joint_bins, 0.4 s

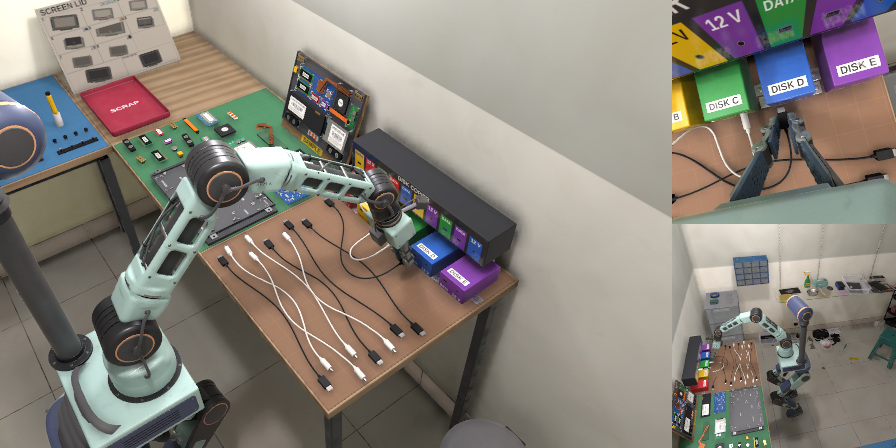R joints 5 34 -5 88 10 39 -17, 664 -86 51, 34 0 -94, 1 -100 0, 16. Torso joints 234. Base. Camera -32 -771 1082, 42 59 -69, 80 -59 -1

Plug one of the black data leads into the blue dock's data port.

128 131 128 123 128 130 128 1 128 128 128 128
